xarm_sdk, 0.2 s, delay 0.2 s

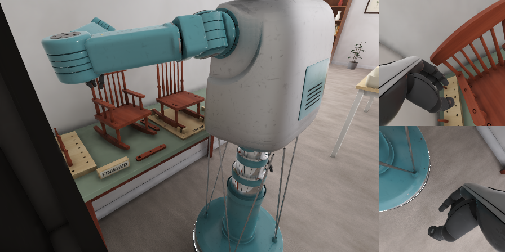R 36 -299 458, -66 -6 -75, 74 7 -67, 24, tips 15 19 124, 16 74 126, 6 43 74. L 512 379 1010, 0 -1 -100, -94 -34 0, 27, tips 16 -26 125, 24 -67 126, 6 -68 125. Base. Camera -308 646 1260, 63 -60 -49, -69 -73 0
right.set_servo_cartesian([35.7, -298.8, 457.8, -138.3, 0.0, 95.0])
right.set_gripper_position(216)
right.move_thumb(15.2, 19.4, 124.2)
right.move_index(15.6, 74.1, 125.7)
right.move_middle(6.3, 43.5, 74.5)
left.set_servo_cartesian([512.0, 379.1, 1010.4, -179.9, -0.5, -70.0])
left.set_gripper_position(239)
left.move_thumb(15.7, -25.8, 124.5)
left.move_index(23.9, -67.5, 125.7)
left.move_middle(6.4, -68.0, 125.4)
base.move(0.0, 0.0, 0.0)

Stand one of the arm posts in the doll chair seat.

right.set_servo_cartesian([35.6, -298.8, 457.7, -138.2, 0.0, 95.1])
right.set_gripper_position(217)
right.move_thumb(15.0, 19.0, 125.0)
right.move_index(15.5, 74.3, 125.7)
right.move_middle(6.3, 43.5, 75.0)
left.set_servo_cartesian([528.9, 467.6, 959.7, -179.6, -0.7, -66.3])
left.set_gripper_position(237)
left.move_thumb(15.5, -25.9, 124.5)
left.move_index(23.9, -67.4, 125.7)
left.move_middle(6.4, -67.9, 125.4)
base.move(0.1, 0.0, 0.0)
